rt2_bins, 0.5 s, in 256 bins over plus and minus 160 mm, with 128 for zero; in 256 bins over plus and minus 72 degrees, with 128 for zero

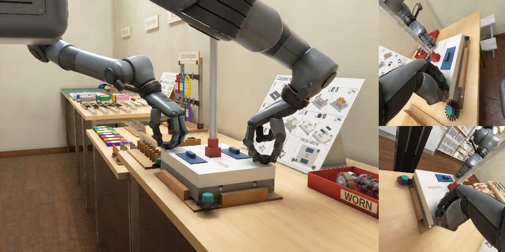R 549 -94 919, 1 -1 -100, -65 76 -1, 22, tips 16 28 123, 25 66 125, 6 66 124, -13 40 64. L 384 133 920, -1 0 -100, -67 74 0, 23, tips 17 -28 123, 25 -66 125, 6 -67 124, -13 -40 65. Base. Camera 83 -846 1130, 35 92 -16, 94 -35 0

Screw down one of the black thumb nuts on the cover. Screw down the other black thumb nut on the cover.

0 127 128 127 128 127 38 236 128 131 127 128 127 128 128 126 127 128 128 125 129 129 128 128 128 39 237 128 126 128 128 128 128 128 128 128 128 128 125 128 128 128
